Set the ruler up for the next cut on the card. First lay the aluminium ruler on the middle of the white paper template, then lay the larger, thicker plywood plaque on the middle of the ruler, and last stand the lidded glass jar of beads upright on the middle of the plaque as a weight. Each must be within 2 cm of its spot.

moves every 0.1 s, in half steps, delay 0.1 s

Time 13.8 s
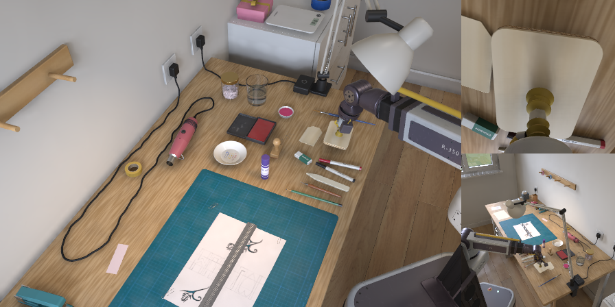C547 R575754503483598508599517498000e598702478

R423488414505502516500
R423494414503502508500
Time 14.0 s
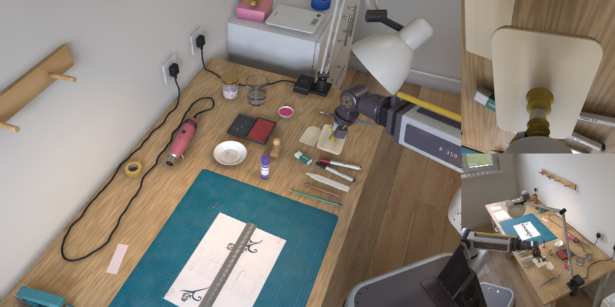C547 R570752497478597510598522498000e596701473

R423496414500502504500
R426496414499502503500
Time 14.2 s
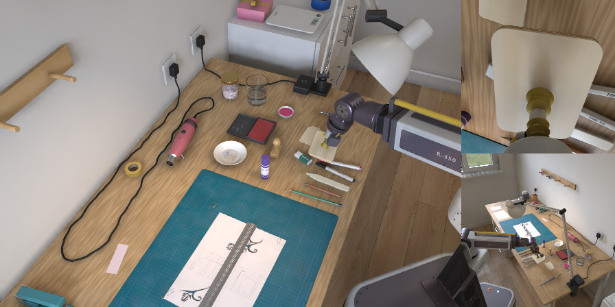C547 R562752488476596512597525497000e591701465

R427496413
R427498413500502500500
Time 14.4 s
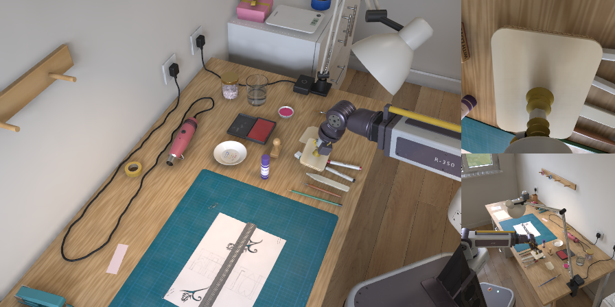C547 R553751477475596512597526497000e583701455

R426498412
R426498412498504501500
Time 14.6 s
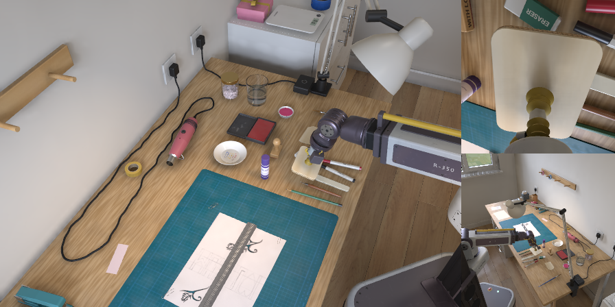C547 R546751468475596513597525496000e577700447

R428500411
R428500411
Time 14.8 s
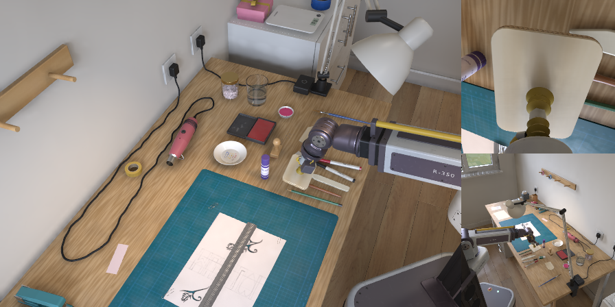C547 R540751462475596513597525495000e574700444

R428500411498502501500
R428500411
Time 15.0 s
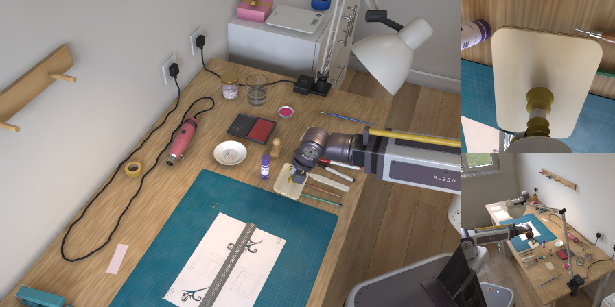C547 R533751452475596512596526494000e568701437

R430502410499502503500
R429502408499502503500
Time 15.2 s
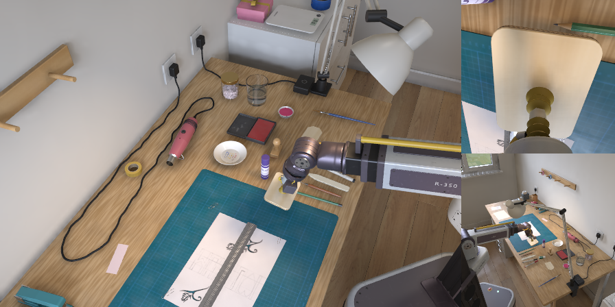C547 R526751444475596512596526493000e561701430

R430502410497502502500
R430504410
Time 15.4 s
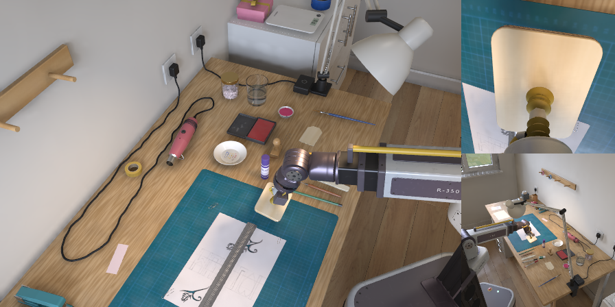C547 R519751434474596513596527492000e555701423

R431504411497502499500
R431504408499504494500
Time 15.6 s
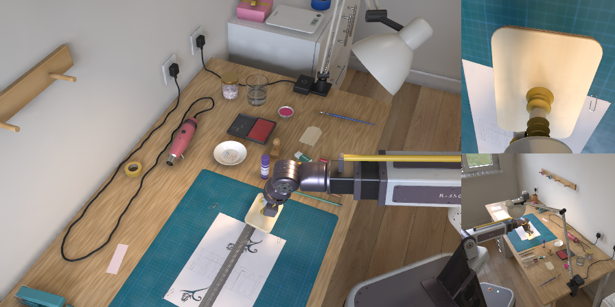C547 R512752425474596512596527492000e548701415

R430506407496504486500
R431508408493502481500
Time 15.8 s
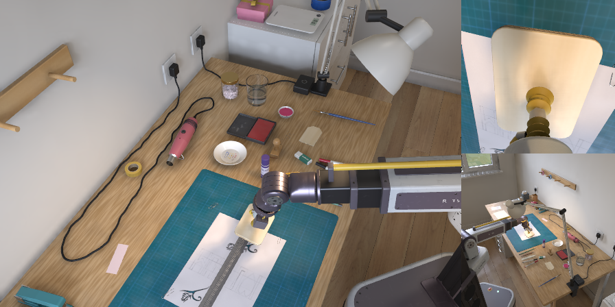C547 R505752416476596511596525490000e541702408

R433510412490500480500
R437514417491500482500
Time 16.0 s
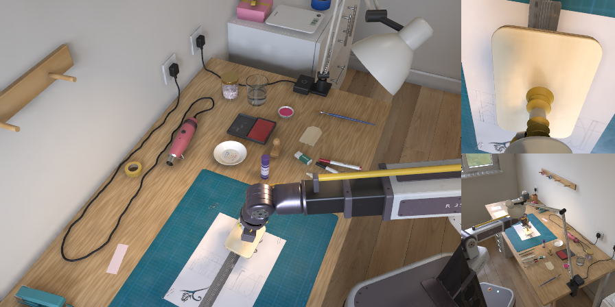C547 R496753404484598509598517489000e526702398

R453522435494502487500
R469526458496502493500
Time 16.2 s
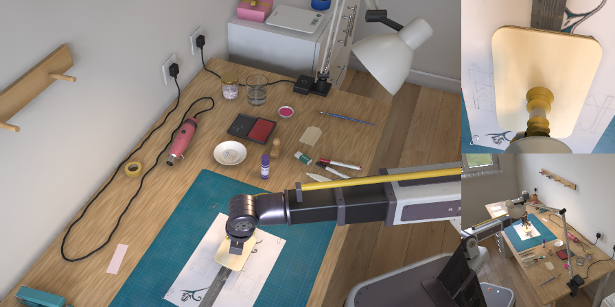C547 R492754398489599507599512488000e522703395

R485518479
hold
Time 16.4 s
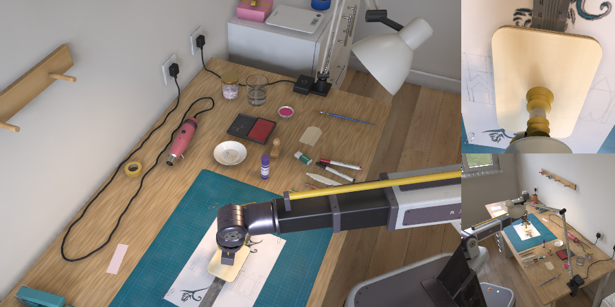C547 R488757393492600506599508487000e517705391

hold
hold
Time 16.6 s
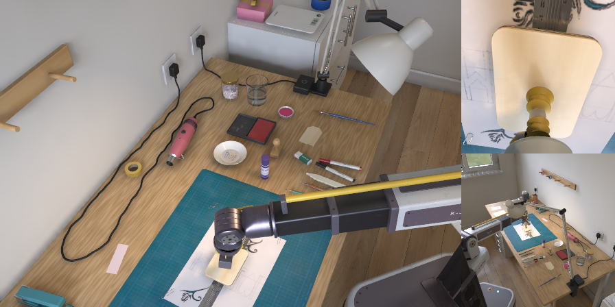C547 R487758392492600505599508487000e516706391

R500512500
R499524498
R499526498
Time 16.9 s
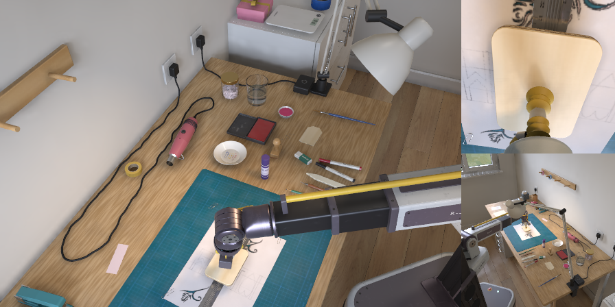C547 R487759392492600505599508487000e516708391

R500518500
R500508500
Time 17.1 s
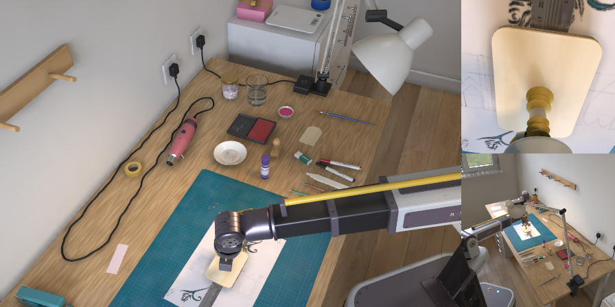C547 R487761392492600505599508487000e516709391

hold
hold
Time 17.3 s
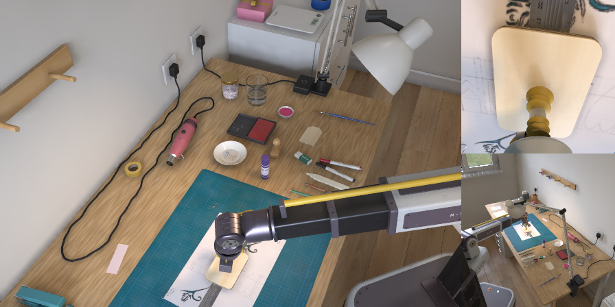C547 R487762392492600505599508487000e516710391

R500502500500500500530
hold
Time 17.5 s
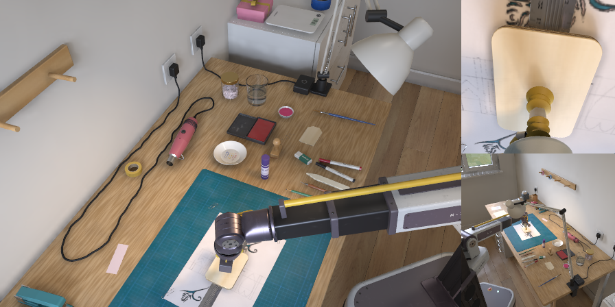C547 R487762392492600505599508487000e516710390

hold
hold
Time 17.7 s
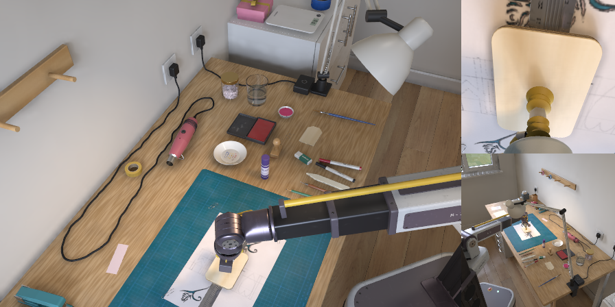C547 R487762392492600505599508487040e516710390

hold
hold
R500488504501500502500
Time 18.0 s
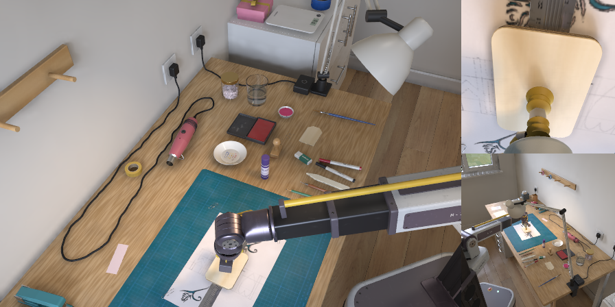C547 R487762392492600505599508487040e516710390

R502466511
R504448533504500507500
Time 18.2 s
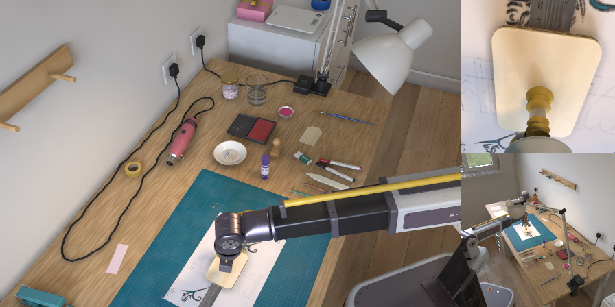C547 R487762392492600505599509487040e516709391

R503442566508500516500
R504450594513500525500
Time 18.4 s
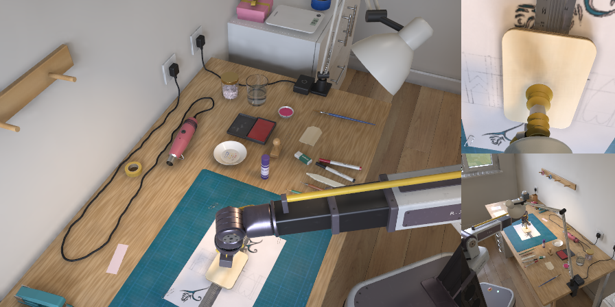C547 R488755396489599507599512488040e519703395

R504464608514500529500
R504480613509500525500
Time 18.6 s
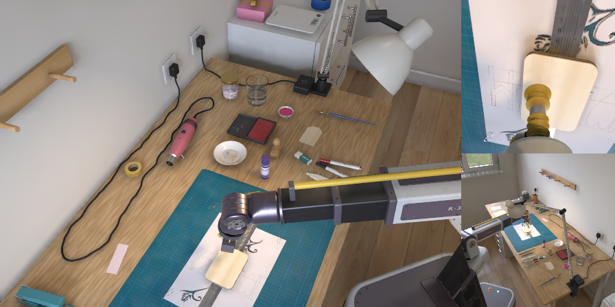C547 R488751404482598510597519488040e521701398

R503486618502500518500
R503490618498500508500
